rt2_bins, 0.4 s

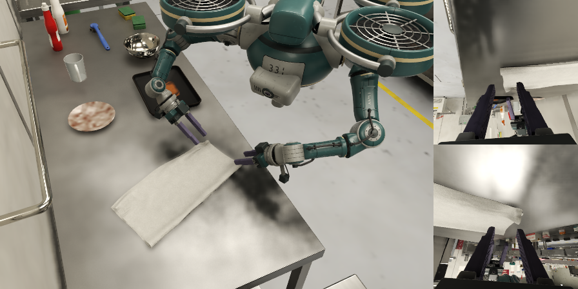R 198 -243 54, 11 75 -66, -99 15 0, 40. L 237 -70 52, -28 -72 -63, 94 -35 -1, 40. Camera 1094 150 977, -67 -24 -70, -35 93 1

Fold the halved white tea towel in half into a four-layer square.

0 112 133 125 131 128 137 128 128 136 126 128 126 124 129
